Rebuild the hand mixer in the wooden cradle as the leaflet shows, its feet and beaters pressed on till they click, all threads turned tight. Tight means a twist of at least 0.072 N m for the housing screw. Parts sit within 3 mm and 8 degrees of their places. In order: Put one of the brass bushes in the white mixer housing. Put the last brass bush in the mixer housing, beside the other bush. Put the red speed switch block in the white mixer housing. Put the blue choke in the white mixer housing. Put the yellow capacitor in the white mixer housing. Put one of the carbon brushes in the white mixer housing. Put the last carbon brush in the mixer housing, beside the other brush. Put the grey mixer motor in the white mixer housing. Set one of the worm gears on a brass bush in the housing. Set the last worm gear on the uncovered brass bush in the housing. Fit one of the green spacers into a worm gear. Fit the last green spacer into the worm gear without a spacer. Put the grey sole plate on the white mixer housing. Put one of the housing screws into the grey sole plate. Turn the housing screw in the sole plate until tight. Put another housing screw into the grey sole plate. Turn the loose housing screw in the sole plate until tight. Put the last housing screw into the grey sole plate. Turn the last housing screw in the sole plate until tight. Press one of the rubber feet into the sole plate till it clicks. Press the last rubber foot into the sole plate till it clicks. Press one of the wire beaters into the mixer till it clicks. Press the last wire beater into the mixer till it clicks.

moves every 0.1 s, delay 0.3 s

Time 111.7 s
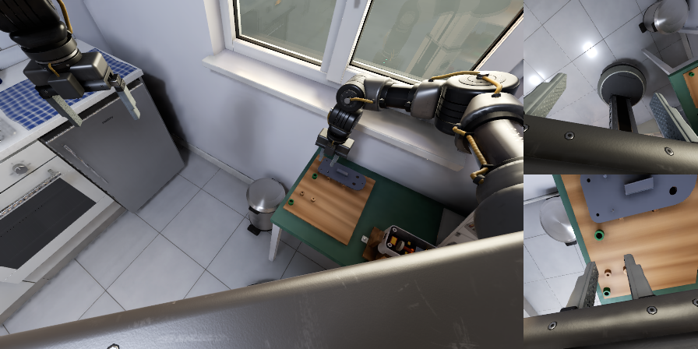C556 R559668373500600499583500444035e594572334 L417583338500600500598500517110e384501287

R502513499
R501505499
hold
hold
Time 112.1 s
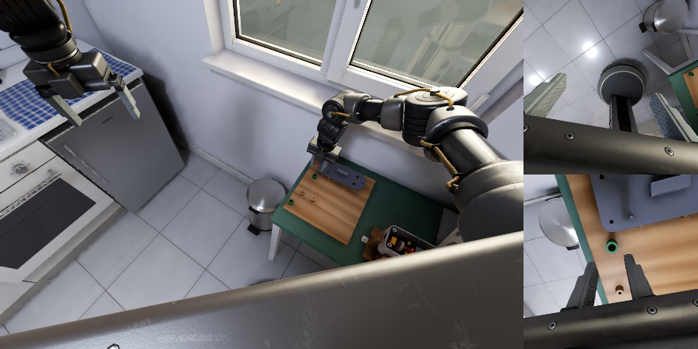C556 R557681375500600499583500444035e588579334 L417583338500600500598500517110e383501287

hold
hold
hold
R501500500
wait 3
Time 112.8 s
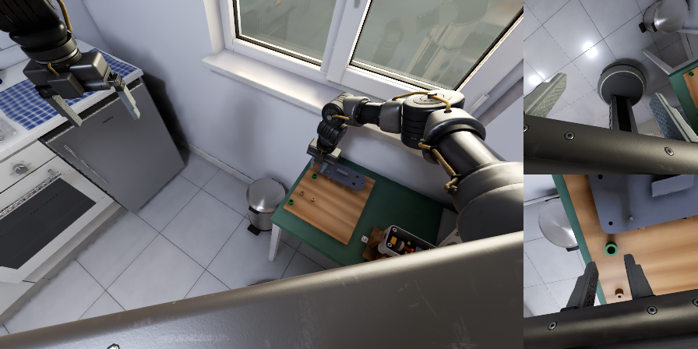C556 R558682375500600500583500444035e588579334 L417583338500600500598500517110e384501287

R500508499
R500517499
R500529499
R500533500
R500529500
R500520500
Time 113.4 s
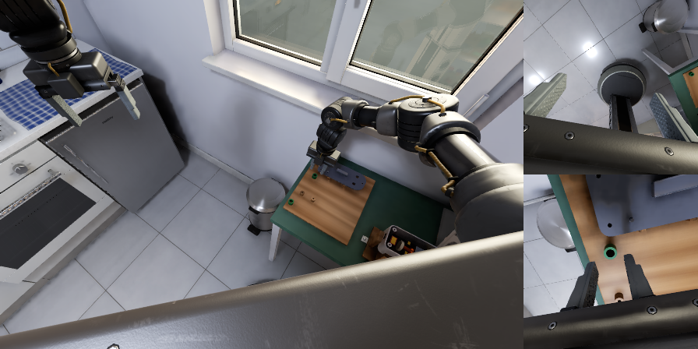C556 R558688375500600500583500444035e585583333 L417583338500600500598500517110e384501288

R500510499
hold
hold
R500500500500500500475
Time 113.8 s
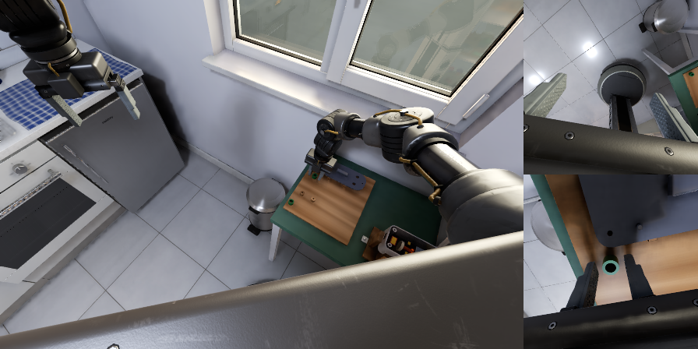C556 R558697375500600500583500444035e580589332 L417583338500600500598500517110e384501287

hold
hold
hold
hold
